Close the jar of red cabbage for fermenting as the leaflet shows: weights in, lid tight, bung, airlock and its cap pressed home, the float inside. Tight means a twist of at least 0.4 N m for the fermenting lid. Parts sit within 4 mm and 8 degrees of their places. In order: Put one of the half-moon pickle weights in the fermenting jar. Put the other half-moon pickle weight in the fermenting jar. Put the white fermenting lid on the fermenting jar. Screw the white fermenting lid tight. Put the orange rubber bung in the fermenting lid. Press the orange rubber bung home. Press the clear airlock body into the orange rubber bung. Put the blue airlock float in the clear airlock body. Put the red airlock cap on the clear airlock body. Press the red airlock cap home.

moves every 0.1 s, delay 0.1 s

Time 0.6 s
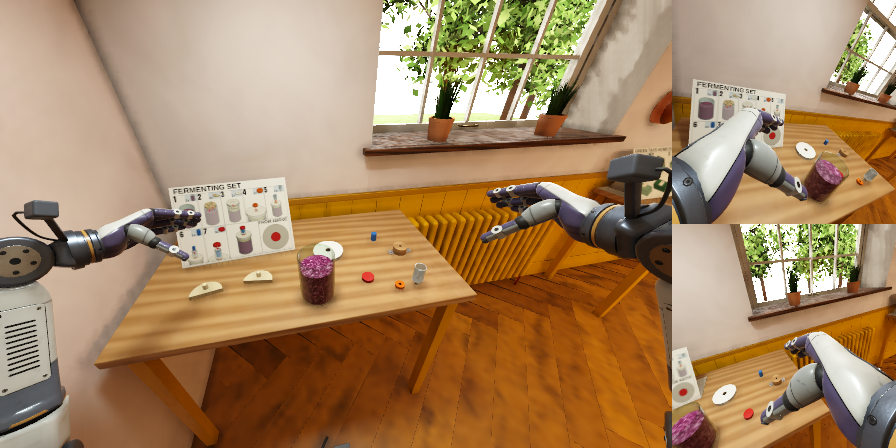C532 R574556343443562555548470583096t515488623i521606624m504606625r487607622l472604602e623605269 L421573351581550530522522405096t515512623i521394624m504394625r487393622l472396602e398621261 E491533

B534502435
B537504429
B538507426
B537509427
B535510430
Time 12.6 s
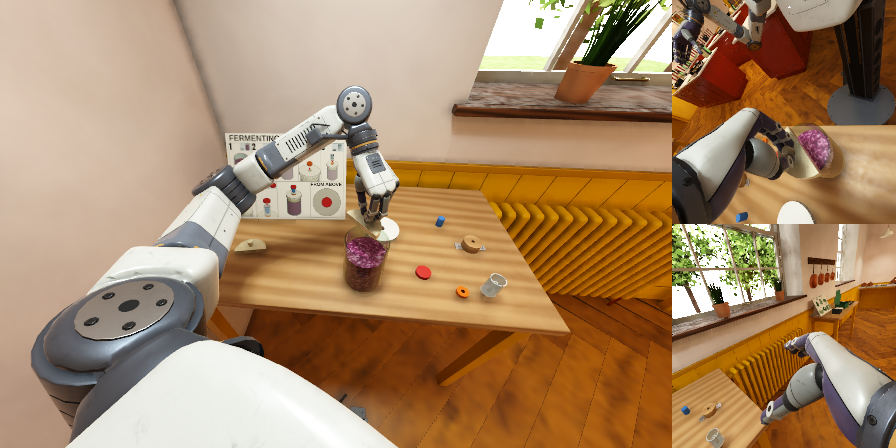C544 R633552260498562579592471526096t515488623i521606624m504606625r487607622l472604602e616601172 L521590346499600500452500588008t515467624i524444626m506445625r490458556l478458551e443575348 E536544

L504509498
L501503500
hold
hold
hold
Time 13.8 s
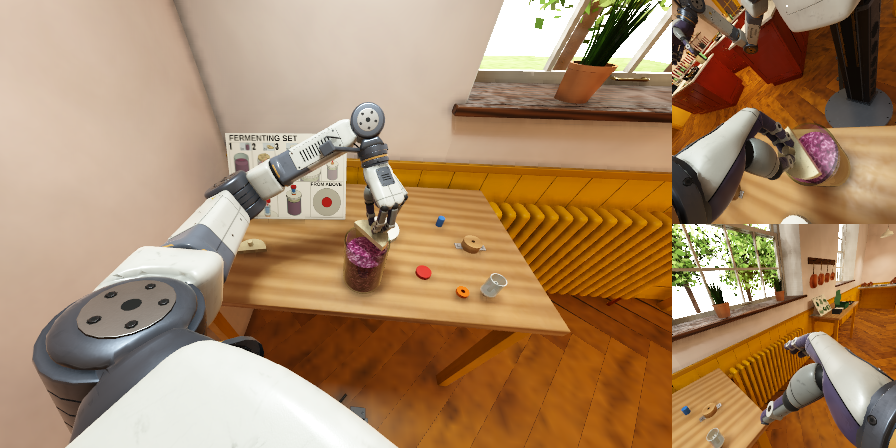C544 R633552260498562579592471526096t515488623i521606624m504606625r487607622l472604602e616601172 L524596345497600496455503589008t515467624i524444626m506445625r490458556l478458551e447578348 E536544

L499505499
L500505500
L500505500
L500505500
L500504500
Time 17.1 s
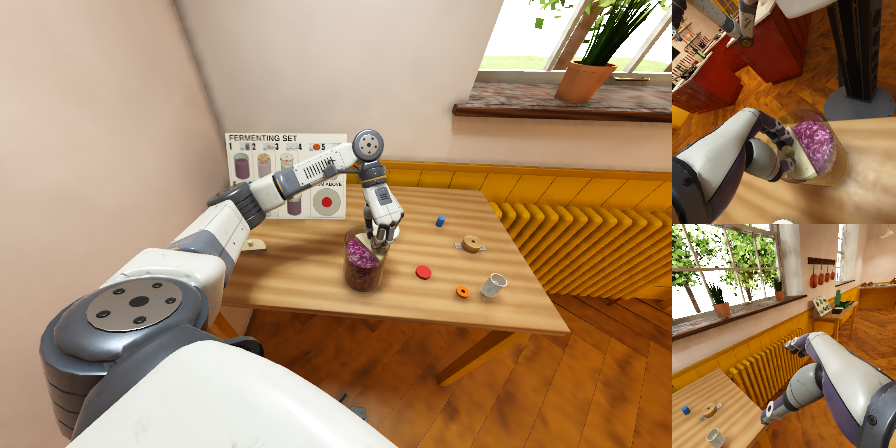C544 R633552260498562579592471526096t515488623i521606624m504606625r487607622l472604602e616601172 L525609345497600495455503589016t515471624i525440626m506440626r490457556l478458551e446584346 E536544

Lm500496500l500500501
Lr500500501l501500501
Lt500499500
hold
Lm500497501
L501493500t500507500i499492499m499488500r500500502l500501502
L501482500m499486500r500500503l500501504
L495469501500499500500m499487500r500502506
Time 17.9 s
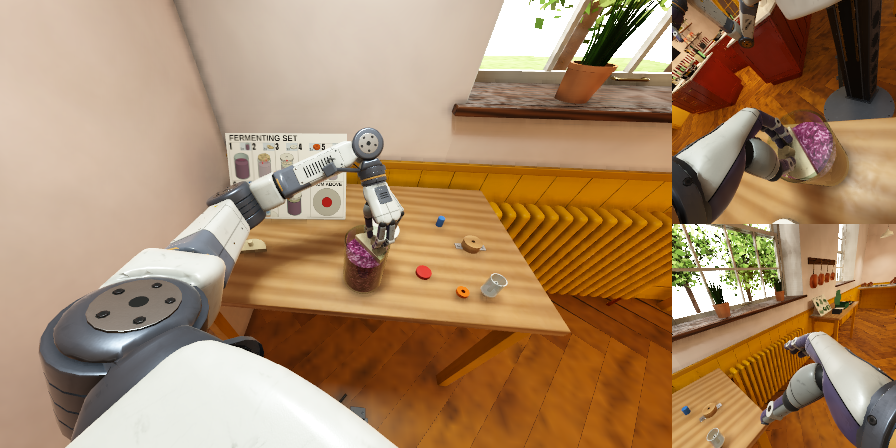C544 R633552260498562579592471526096t515488623i521606624m504606625r487607622l472604602e616601172 L525607346497600495455503589024t515473625i524433625m506433625r490458560l478460554e446584346 E536544

L486461503501497500500i500498500m500494500l500500503
L471467507501494500500m501502500
L457483511501493500500m501505500r500500502l500500502e458486494
L448500514500493500500
L446511514500493500500m500503500l501500501
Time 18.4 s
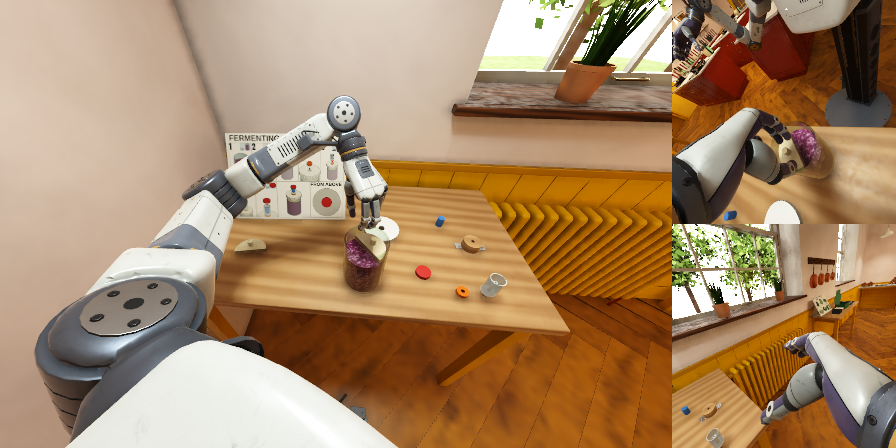C544 R633552260498562579592471526096t515488623i521606624m504606625r487607622l472604602e616601172 L511593349498600496448502585033t515476624i524429625m506428625r490460565l478460558e436577346 E536544

L448516513500493500500l501501501
L449518513501494500500
L449519514501493500500
L449520513501493500500
L450521513501493500500
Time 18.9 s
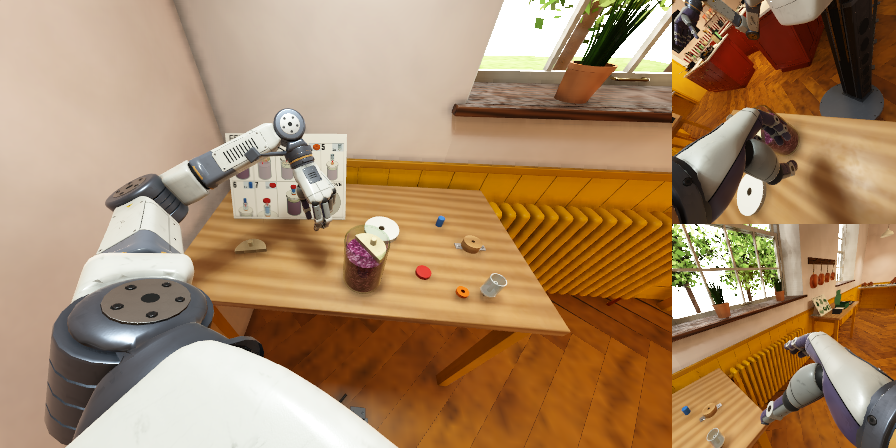C544 R633552260498562579592471526096t515488623i521606624m504606625r487607622l472604602e616601172 L484602356499600497437502578032t515477624i524429625m506430625r490460566l479461559e410573335 E536544

L450522513501494500500
L451522513501494500500
L451522513501493500500
L451523513501493500500
L451524513501493500500
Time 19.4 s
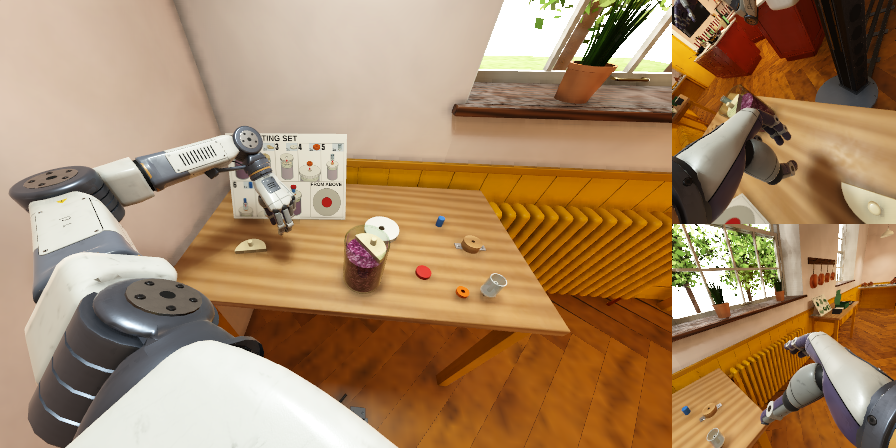C544 R633552260498562579592471526096t515488623i521606624m504606625r487607622l472604602e616601172 L457614363500600498428501570032t515477624i524429625m506430625r490460566l479461559e394560322 E536544

L451525513501493500500
L452527513501493501500
L460525511501494501500
L473521507501496500500
L485515504501497500500
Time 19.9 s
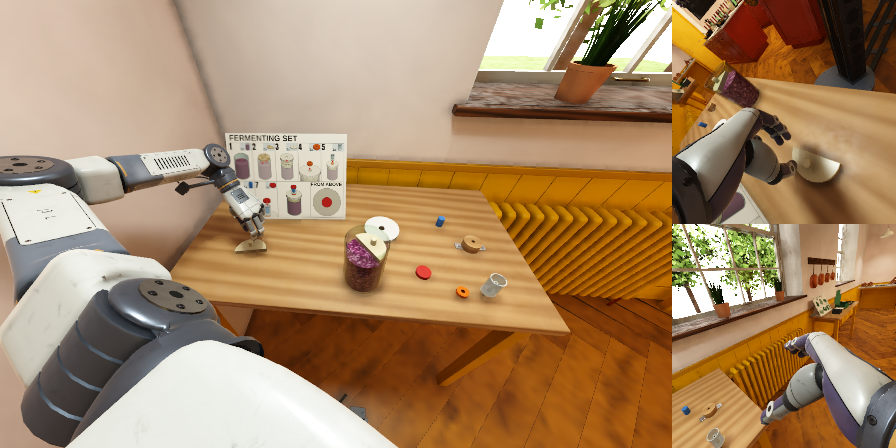C544 R633552260498562579592471526096t515488623i521606624m504606625r487607622l472604602e616601172 L434627369500600500420500561032t515477624i524429625m506430625r490460566l479461559e389553317 E536544

L493509501
hold
L500501500
hold
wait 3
L500507501
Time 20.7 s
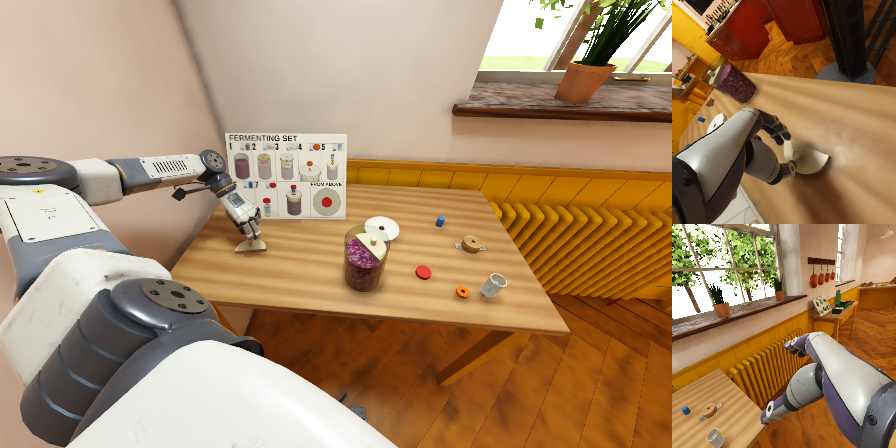C544 R633552260498562579592471526096t515488623i521606624m504606625r487607622l472604602e616601172 L431630370500600501419500559032t515477624i524429625m506430625r490460566l479461559e389553317 E536544

L501515502
L501520501499500500500
L500519500
L500513500
L500507500
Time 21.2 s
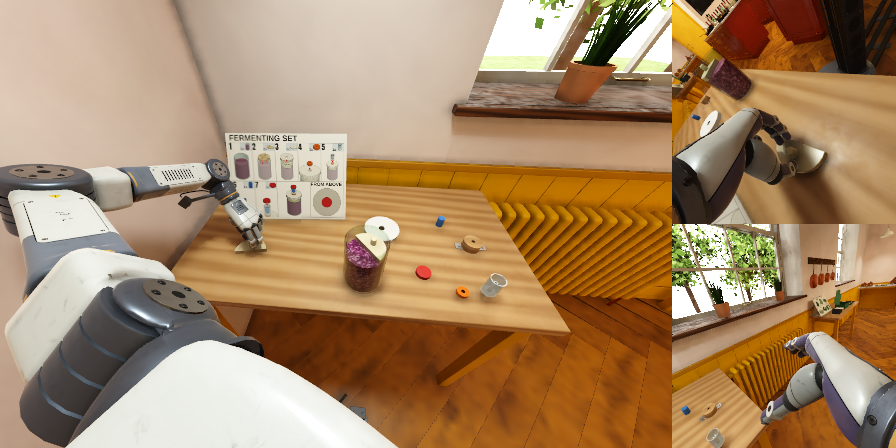C544 R633552260498562579592471526096t515488623i521606624m504606625r487607622l472604602e616601172 L431638370500600500419500559032t515477624i524429625m506430625r490460566l479461559e391557319 E536544

hold
L500501500
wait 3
Lt500495500i500504500m500504500
hold
Lt500495500i500505500m500504500
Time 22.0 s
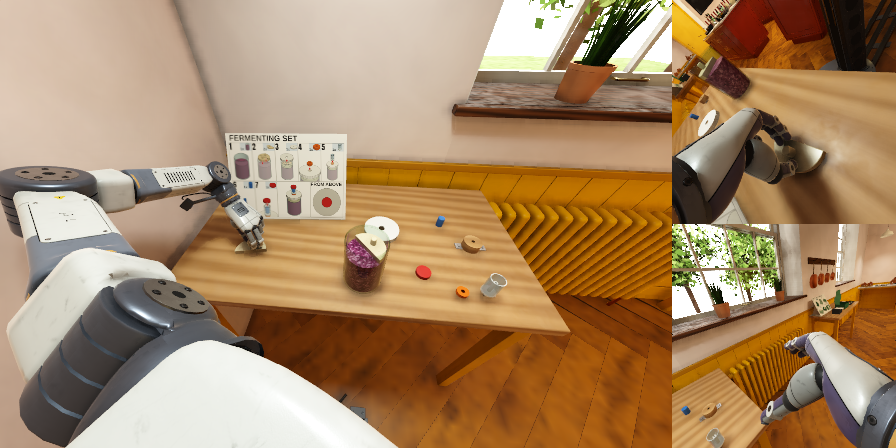C544 R633552260498562579592471526096t515488623i521606624m504606625r487607622l472604602e616601172 L431639370500600500419500559027t515474624i524431625m506432625r490460566l479461559e391558319 E536544

Lt500495500i500505500m500504500
Lt500496500i500505500m500504500
Lt500496500i500505500m500504500
Li500505500m500504500
Lt500501500i500505500m500504500
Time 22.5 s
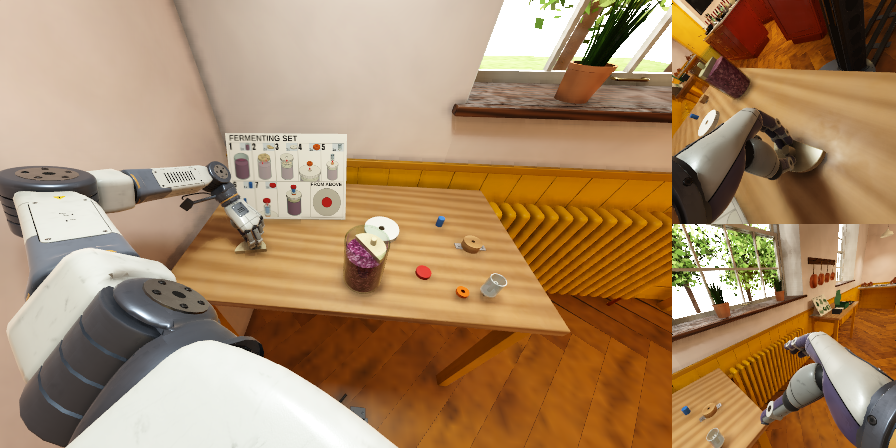C544 R633552260498562579592471526096t515488623i521606624m504606625r487607622l472604602e616601172 L431639370500600500419500559015t515468625i524439625m506438625r490460566l479461559e391558319 E536544

Lt500501500i500505500m500505500
Li500502500m500505500
Li499500500m500505500
Lm500505500
Lt500497499i500502499m500500499
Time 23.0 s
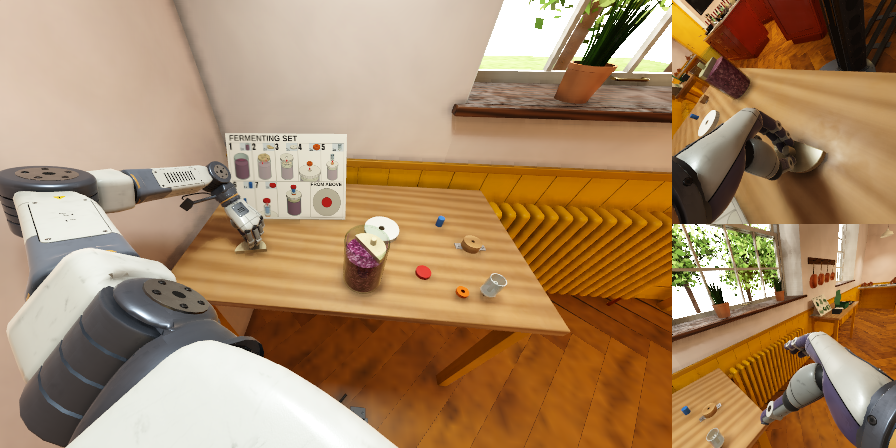C544 R633552260498562579592471526096t515488623i521606624m504606625r487607622l472604602e616601172 L432639370500600500419500559011t515469625i524442626m506445626r490460566l479461559e391558319 E536544

Lt501492498i500505499m500501499r500500499l500500499
Lt501491498m500502499r500500497l501500497
Lm500503499
Lt501492498i499505498m499504498r500500497l501499497
Lr500500497l500500498
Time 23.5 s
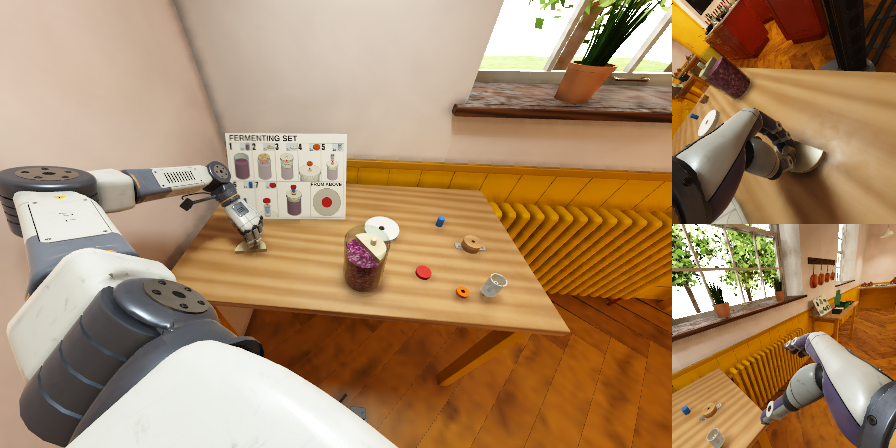C544 R633552260498562579592471526096t515488623i521606624m504606625r487607622l472604602e616601172 L431639370500600500419500559008t515468624i524443626m506445625r490460563l479461556e391558319 E536544

Lm500503498l500500498
Lm500502499r500500497l500500498
hold
L500496500r500499497l500499498
L500488500500499500500
L503478502500494500500
L508470505500487500500r500499499l500499499
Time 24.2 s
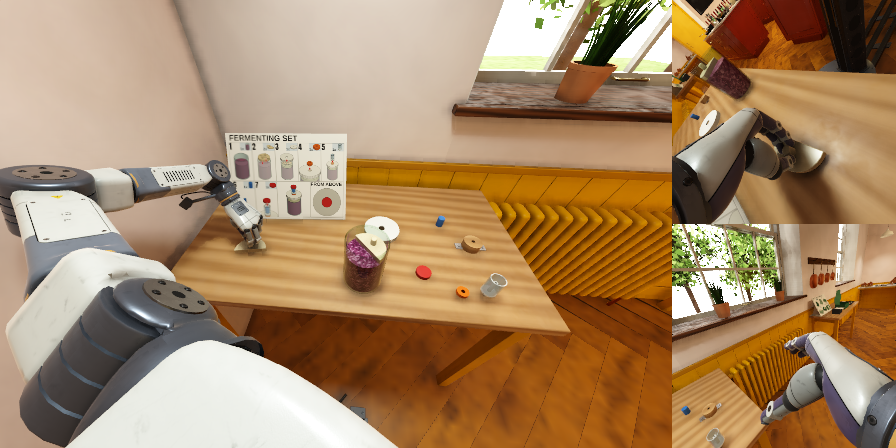C544 R633552260498562579592471526096t515488623i521606624m504606625r487607622l472604602e616601172 L431637370500600500419500559008t515468624i524443625m506446625r490459558l478460553e391557319 E536544

L514467509500482500500t501491497i498505498
L519469512500481500500t501490497i498506498r500499499l500499499
L524473512500481500500t501489497i498507498m500503499r499499499
L528476511500481500500
L531477507501480500500r500499499
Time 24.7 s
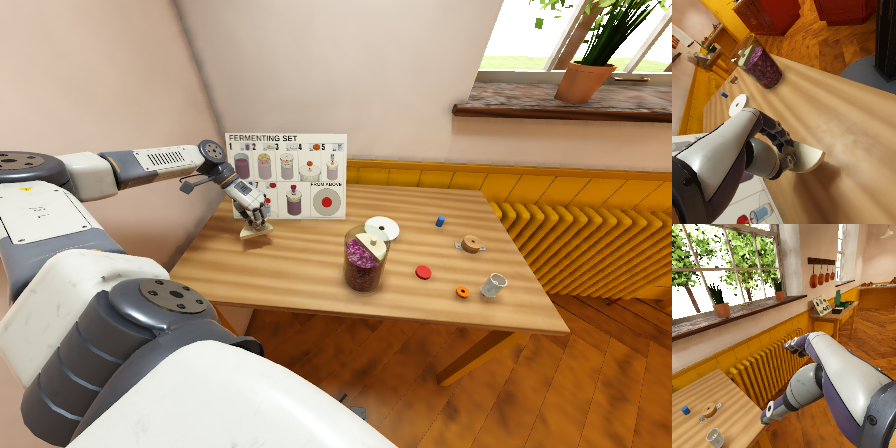C544 R633552260498562579592471526096t515488623i521606624m504606625r487607622l472604602e616601172 L439622375500600500406500533007t515467624i524443626m506446625r490458557l478458551e389550316 E536544

L532478501501481499500r500499499
L533480497500481499500e496493493
L533481494500481499500
L533482493500481500500
L534482491500480500500
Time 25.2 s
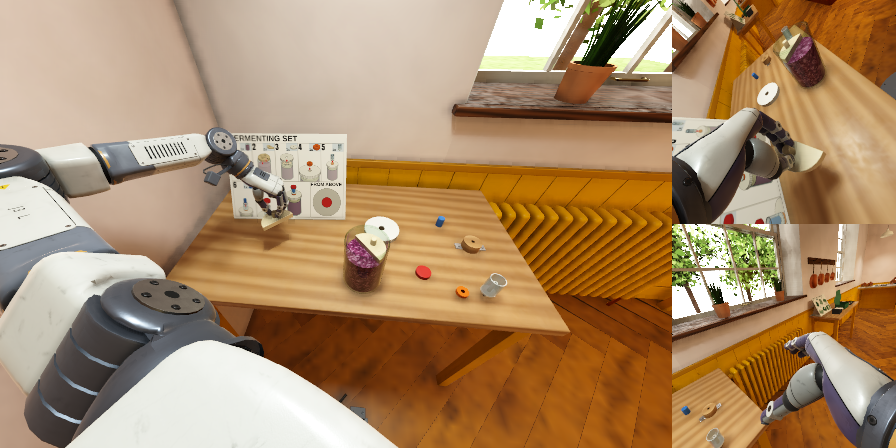C544 R633552260498562579592471526096t515488623i521606624m504606625r487607622l472604602e616601172 L456611376500600500400500498007t515467624i524443626m506445625r490457556l478458551e387547313 E536544

L534483490500481499500
L533483489500481499500
L533483489500481500500
L534484488500481500500
L534485487500481500500
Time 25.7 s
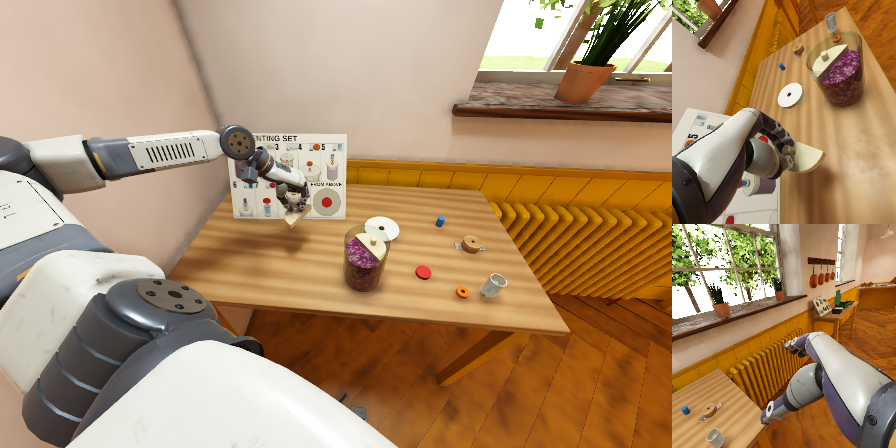C544 R633552260498562579592471526096t515488623i521606624m504606625r487607622l472604602e616601172 L474602371500600500407500464007t515467624i524443626m506445625r490457556l478458551e388545313 E536544

L534485487500480499500i498508497
L533485487500480499500
L532485486500480500500
L532486485500480500500
L533486484500480500500
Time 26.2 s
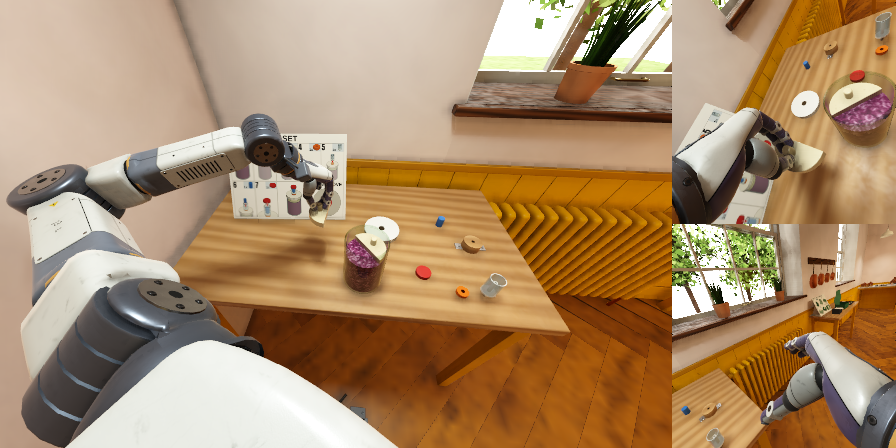C544 R633552260498562579592471526096t515488623i521606624m504606625r487607622l472604602e616601172 L491595363500600500425500434007t514467624i523443626m506446625r490457556l478458551e395564324 E536544

L532488482500481500500
L532489479500481501500
L530492475499481501500e558510529
L527495471499481501500e551496526
L522501469500481501500e545488521
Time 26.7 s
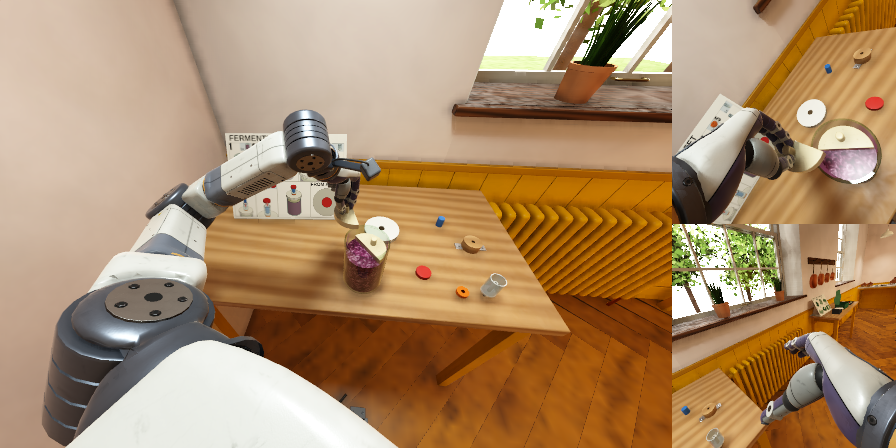C544 R633552260498562579592471525096t515488623i521606624m504606625r487607622l472604602e616601172 L508589353501600500452500412007t514467624i523443626m506446625r490457556l478458551e423581340 E536544

L518507469500482500500e535474517
L513512475500484500500e524466513
L507515485500487500500e515472508
L503513493499491500500e508485504
L501508497e503491501
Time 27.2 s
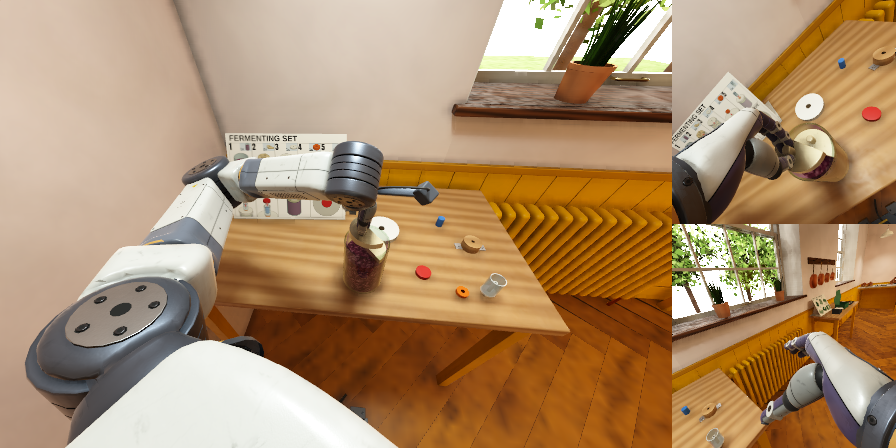C544 R633552260498562579592471525096t515488623i521606624m504606625r487607622l472604602e616601172 L516593340500600501481501402007t514467624i523443626m506446625r490457556l478458551e439569349 E536544

L500503499499499500500e501494500
hold
hold
hold
hold
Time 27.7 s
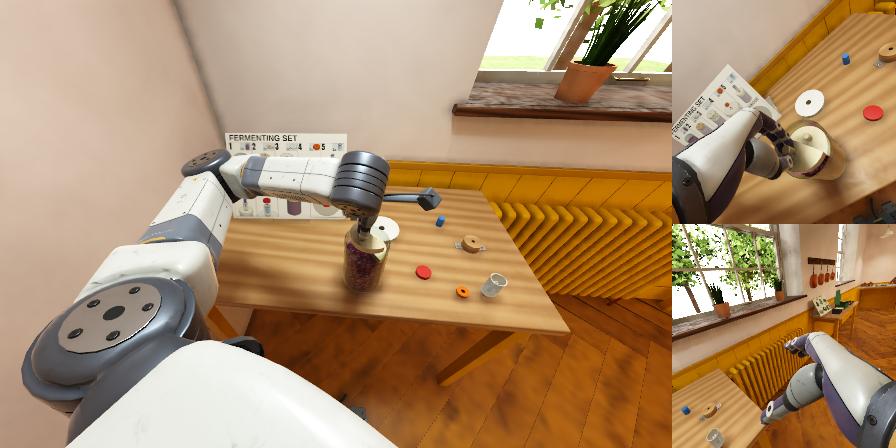C544 R633552260498562579592471526096t515488623i521606624m504606625r487607622l472604602e616601172 L516595339500600500485500401007t514467624i523443626m506446625r490457556l478458551e440566349 E536544

hold
L499500500501499499500
L498502501503498498500e497497499
L497504501504498498500
L497504501e495495499
L499505500e496494500
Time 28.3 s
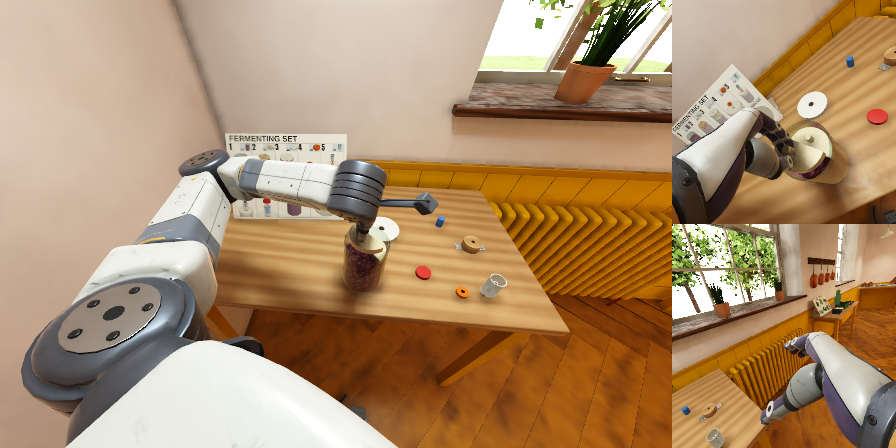C544 R633552260498562579592471526096t515488623i521606624m504606625r487607622l472604602e616601172 L516597340502600504487504401007t514467624i523443626m506446625r490457556l478458551e438566349 E536544

L500505500e497494500
L500505500i499509496e498496500
L500505500e498495500
L500505500e498495500
L500505499e499493500
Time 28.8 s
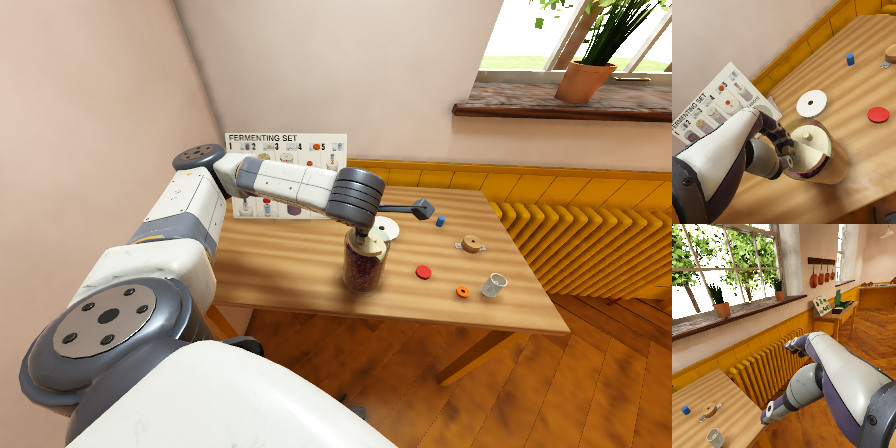C544 R633552260498562579592471526096t515488623i521606624m504606625r487607622l472604602e616601172 L516599340502600504487504401007t514467624i524444625m506446625r490457556l478458551e437563349 E536544

L499505499e497495500
L499505499e498496500
L499505499e498496500
L499504499
L499504499
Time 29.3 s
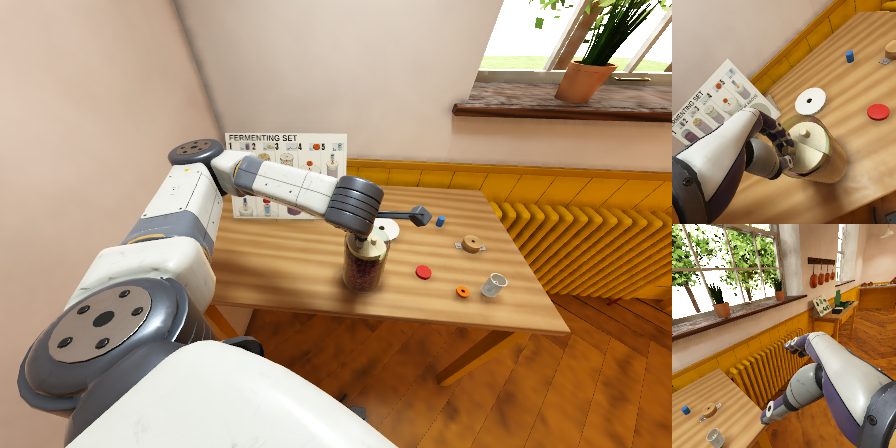C544 R633552260498562579592471526096t515488623i521606624m504606625r487607622l472604602e616601172 L515602340502600504487504401007t514467624i524444625m506446625r490457556l478458551e436561349 E536544

L499506499
L499505500
L500505500
L500505500
L500505500t503489497m500502499
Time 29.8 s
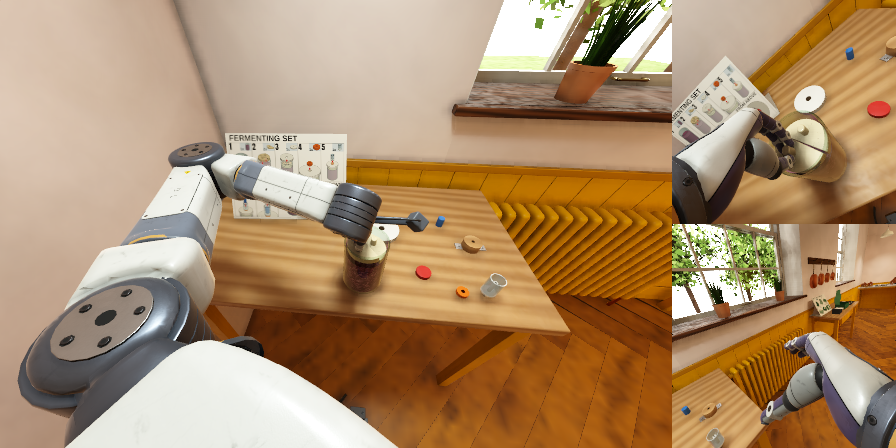C544 R633552260498562579592471526096t515488623i521606624m504606625r487607622l472604602e616601172 L515605339502600504487504401007t514467624i524444625m506446625r490457556l478458551e435562348 E536544

L500505500
L500506500
L500499500
Li498506499
hold
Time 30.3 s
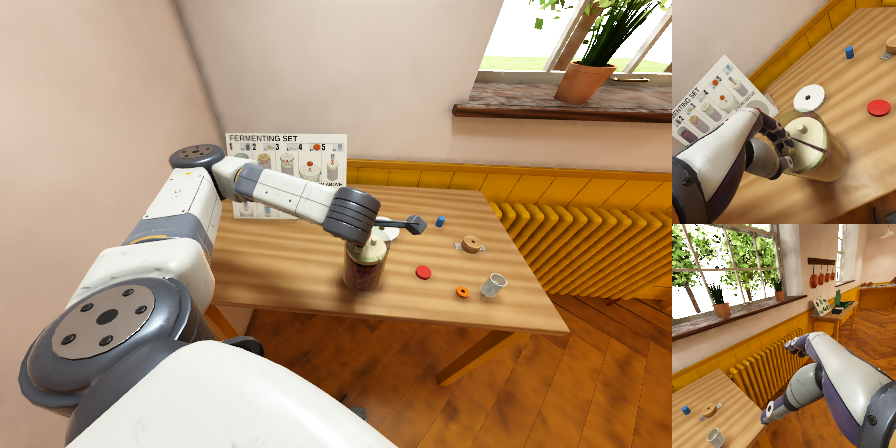C544 R633552260498562579592470526096t515488623i521606624m504606625r487607622l472604602e616601172 L515606340502600504487505401007t514468625i524445625m506446625r490457556l478458551e435563348 E536544

hold
hold
hold
L500498500497500501500
L500496500495501501500
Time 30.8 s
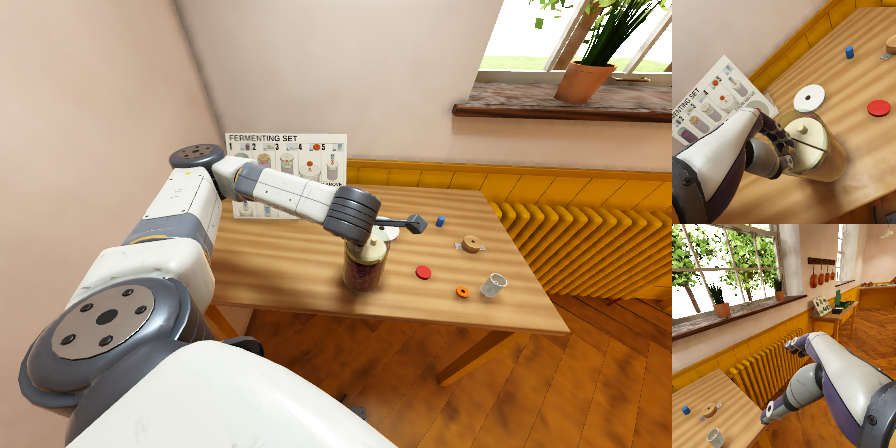C544 R633552260498562579592471526096t515488623i521606624m504606625r487607622l472604602e616601172 L515606339502600504487504401007t515467624i524443626m506445625r490457556l478458551e435563348 E536544

L500496500496501501500
L499497500498500501500
hold
hold
hold
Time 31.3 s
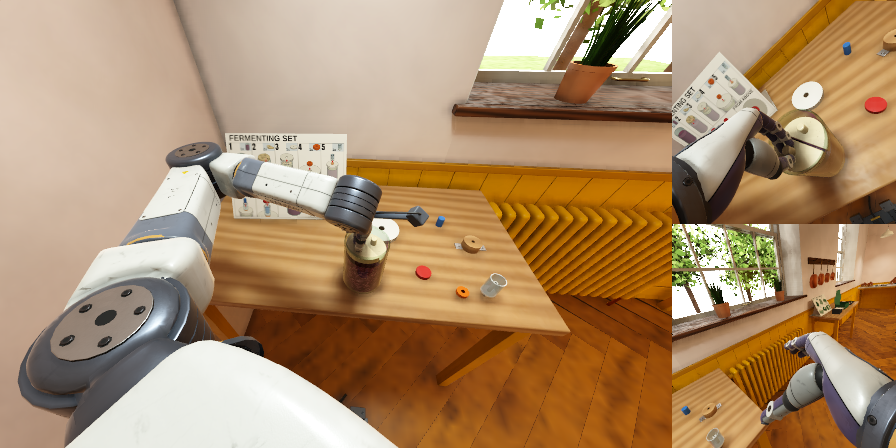C544 R633552260498562579592471526096t515488623i521606624m504606625r487607622l472604602e616601172 L515605339500600499486499401007t515467624i524443626m506445625r490457556l478458551e435562348 E536544

hold
hold
L501500500
hold
L501500499
L501502499
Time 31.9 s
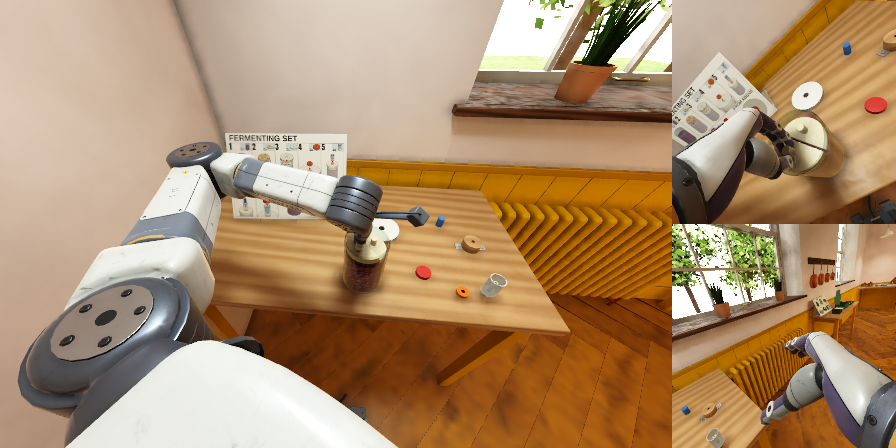C544 R633552260498562579592471526096t515488623i521606624m504606625r487607622l472604602e616601172 L515605339500600499486499401007t515467624i524443626m506445625r490457556l478458551e435562348 E536544

L501504500
L500504500
L500504500
L500504500
L500504500
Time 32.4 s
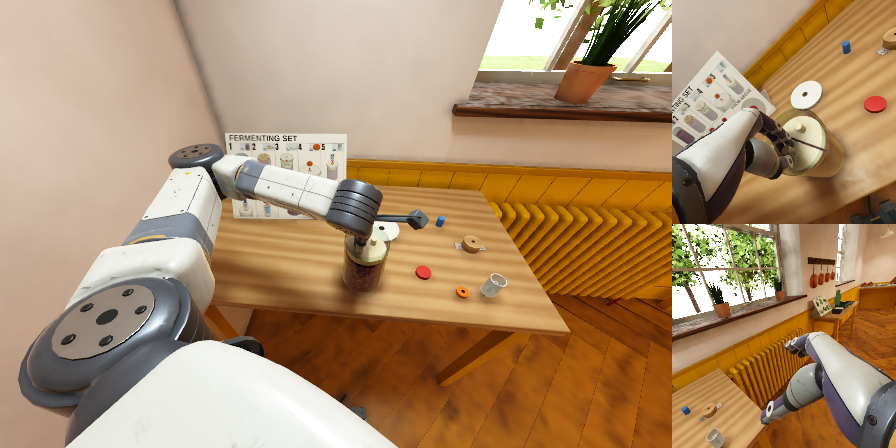C544 R633552260498562579592471526096t515488623i521606624m504606625r487607622l472604602e616601172 L515607339500600499486499401007t515467624i524443626m506445625r490457556l478458551e435563348 E536544

L500504499
L500503499
hold
L500500500i498509496
hold
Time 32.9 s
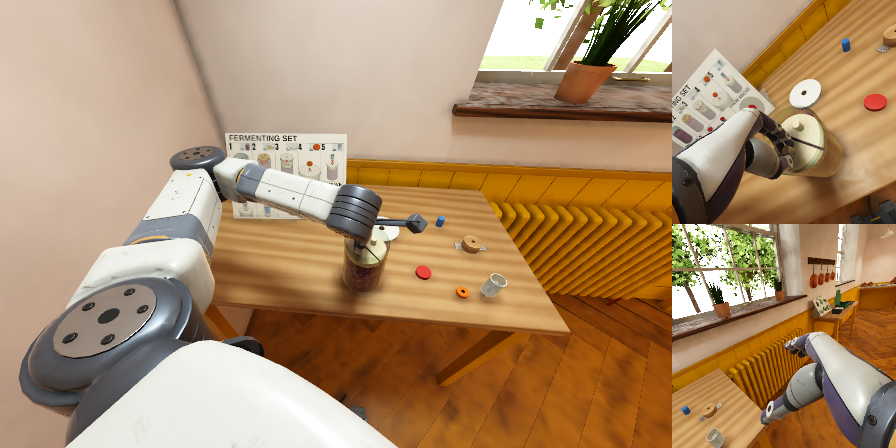C544 R633552260498562579592471526096t515488623i521606624m504606625r487607622l472604602e616601172 L515608339500600499486499401007t515467624i524443626m506445625r490457556l478458551e435564348 E536544

hold
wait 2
Lt501493498i499505498m500501499
Lt500499500i500501500m500501500
Lt500502500i500498500m500498500
Lt500504500i500496500m500496500
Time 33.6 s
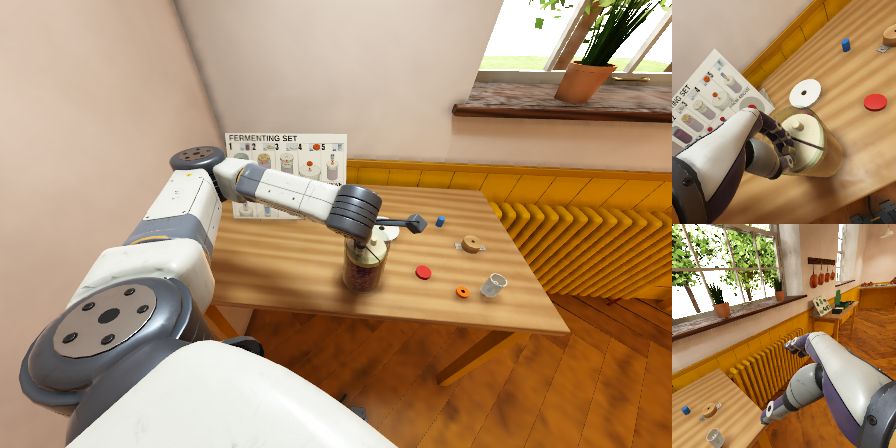C544 R633552260498562579592471526096t515488623i521606624m504606625r487607622l472604602e616601172 L515609339500600499486499401008t515467625i524443626m506445625r490457556l478458551e435564348 E536544

hold
L500500500
Lt500499500i500498500m500496500r500501502l500501501
hold
L500497500t500498500l500500501
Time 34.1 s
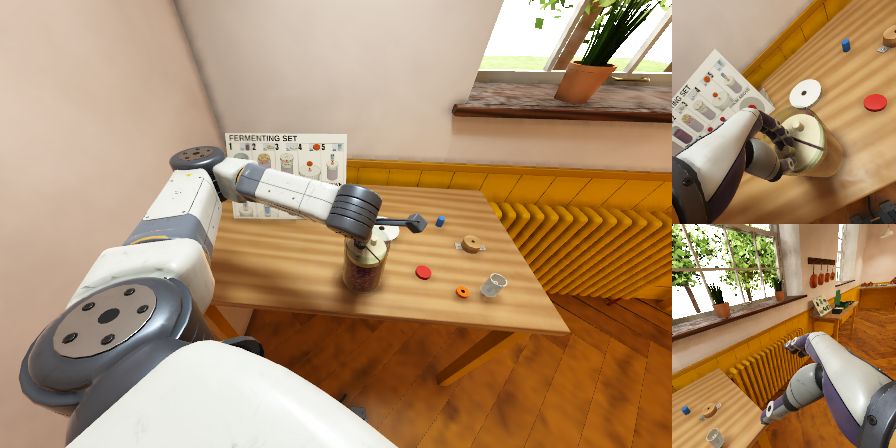C544 R633552260498562579592471526096t515488623i521606624m504606625r487607622l472604602e616601172 L515608339501600499486499401016t515471624i524439626m506441625r490457556l478458551e435564348 E536544

L500488500r500500502l500500503
L500479500r500503504l501501503
L500476499e503485501
L500480499r500502503l500500502e502483501
L500489500r500500502l500500502
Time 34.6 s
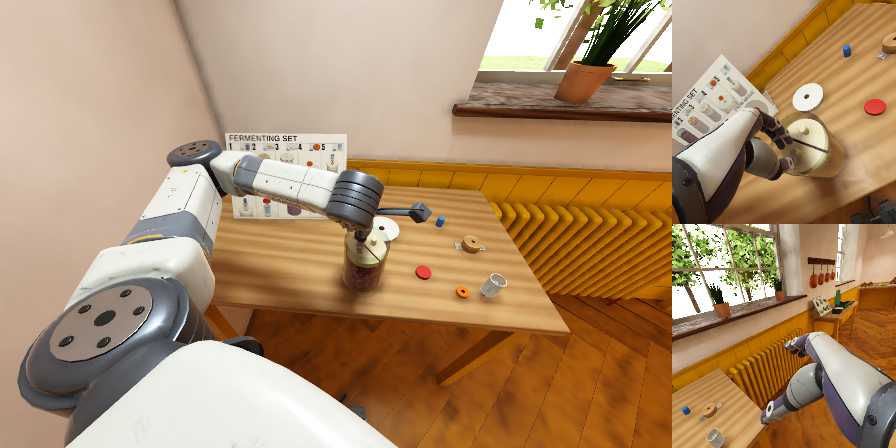C544 R633552260498562579592471526096t515488623i521606624m504606625r487607622l472604602e616601172 L515601339501600499486499401016t515469624i524438626m506438625r490460561l478460555e435561349 E536544

Lr500500502
Lr500500502l500500502
Lr500500502
Ri500501500
Rt500495498i500507497m500503498r500501499 Lr500499502l501501502
Rt499487494i500515492m500511494r500507496l500503498 Lr500499501
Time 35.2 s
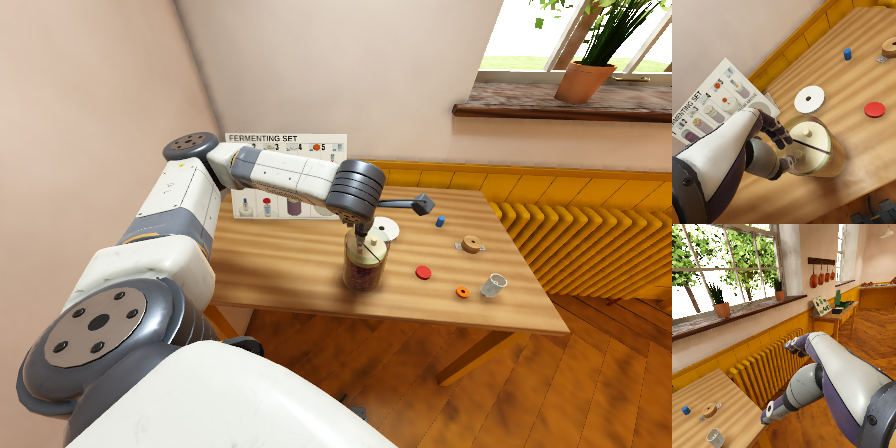C544 R633552260498562579592471526096t515488623i521606624m504606625r487607622l472604602e616601172 L515599339500600499486499401016t515469624i524438626m506438625r490461565l478460558e436558349 E536544

Rt499481488i500521486m500519488r500514492l499509493 Ll501501501
Rt501481485i500519485m500519486r500516490l498517486
Rt500488489r500515488l498518484
Rt500494494m500507494
Rr500507494l499506493
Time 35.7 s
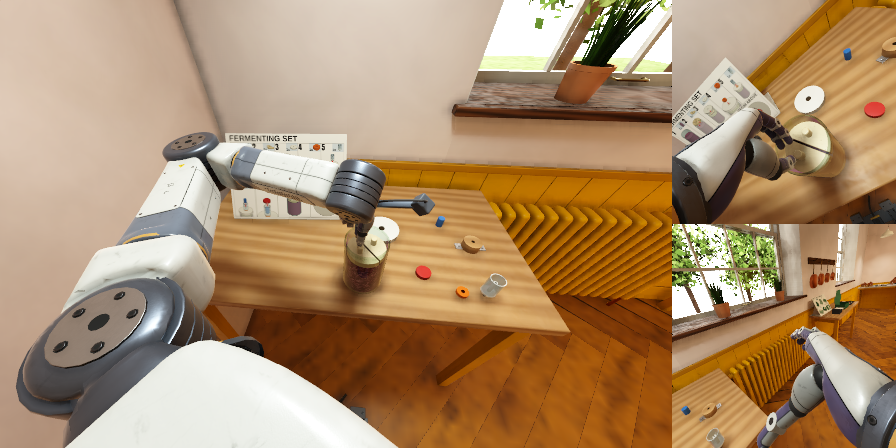C544 R633552260498562579592471526096t515465608i521628609m504628611r487624611l470619590e616601172 L515599339500600499486499401016t515469624i524438626m506438625r490460566l479461560e435558349 E536544

Rm500501499
Lt500501500i500498500
Lt500513502i501483501m500491501r500500503
Lt498535500i500459496m500472501r499496520l501502509
Lt498553491i500445487m499451494r495464546l498487536
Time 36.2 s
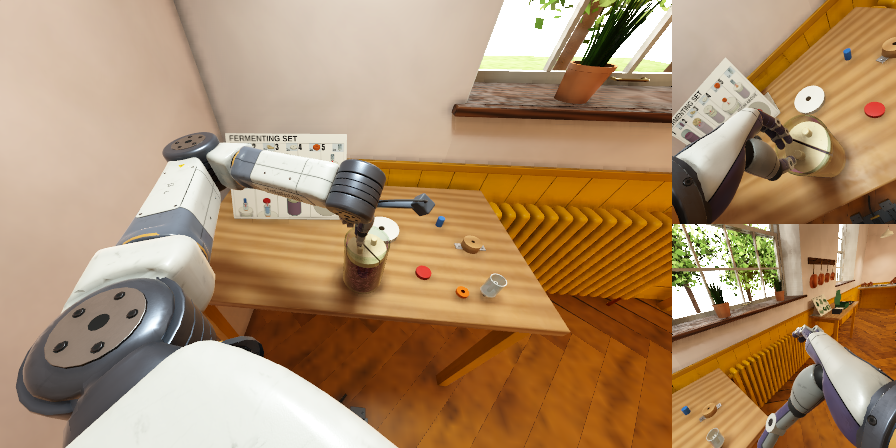C544 R633552260498562579592471526096t515463606i521630607m504630608r487631605l469625583e616601172 L515599339500600499486499401022t515472625i524433626m506436625r490460567l479461560e435558349 E536544

Lt499551483i498455483m498444483r495425540l493447543
Lt499533483i496475487r497421518l490418516
Lt501516487i497488491r501445493l492429487
Lt502507494i498494496m499494495r503478490l498467482
Lt502502497r502490494l500491491
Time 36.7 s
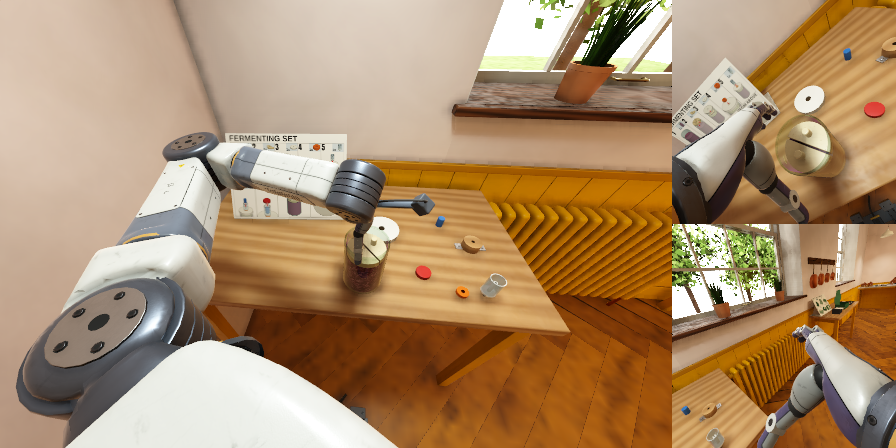C544 R633552260498562579592471526096t515463606i521630607m504630608r487631605l469625583e616601172 L515599339500600499486499401096t513534609i521374609m505372610r486379610l470386595e435558349 E536544

Ll500497497
R499501501500499501500 Lm500499500r500498499
R496502504501498503500 Ll500498498
R493503507502496505500 Ll500499498
R490505510502494508500e500501501
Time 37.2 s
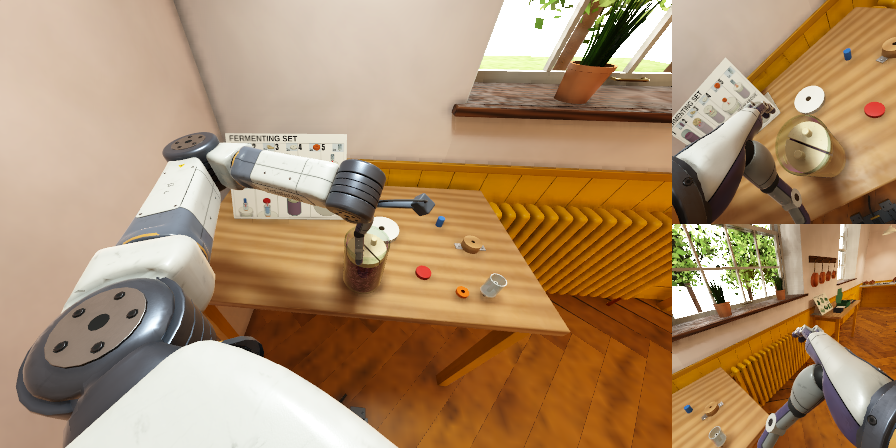C544 R632552261496561579592472527096t515463606i521630607m504630608r487631605l469625583e616601172 L515599339500600499486499401096t515536606i521370607m504369608r488369605l469376585e436558349 E536544

R487506512502492510500
R483507515503490513500e500502501
R480507516504489516500e499503502
R477508517504488519500e498503502
R473507517505487522500e498504503
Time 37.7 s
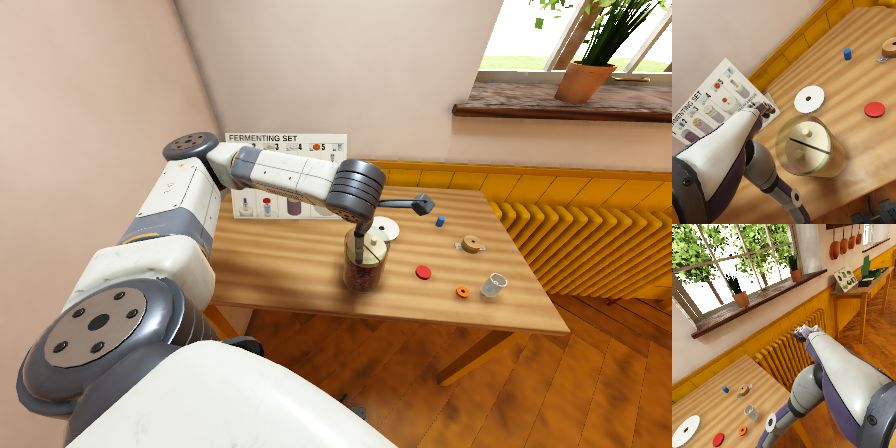C544 R623555267472554579591489540096t515463606i521630607m504630608r487631605l469625583e616602173 L515598339500600499486499401096t515536606i521370607m504369608r488369605l470377586e436558349 E536544

R471505517504486525500e499505504
R469503516504485529500e499505505
R468500514504485532500e498505505
R467498512503484536500e497506505
R468494511501484538500e498506506
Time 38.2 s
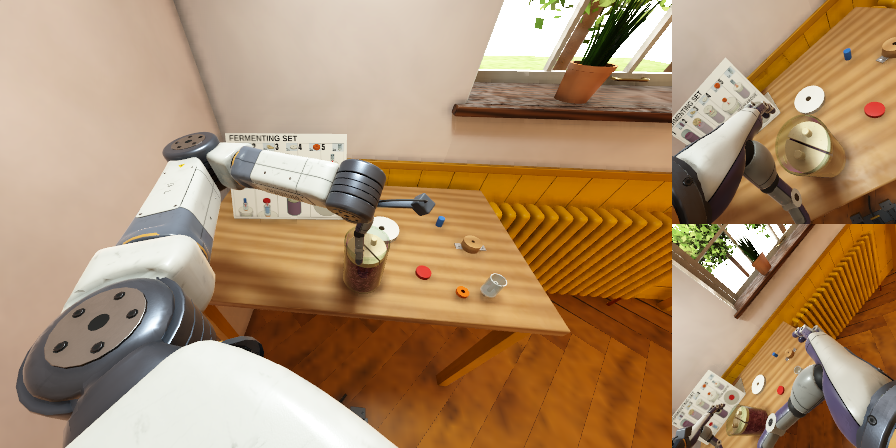C544 R606556276433524570574527562096t515463606i521630607m504630608r487631605l469625583e615604175 L515598339500600499486499401096t515536606i521370607m504369608r488369605l470377586e436558349 E536544

R472491509500484541500e498506507
R476488507498483545500e497507507
R481485506496483547500e497507507
R487483507494483549500e497506507
R495483508491483551500e497507507
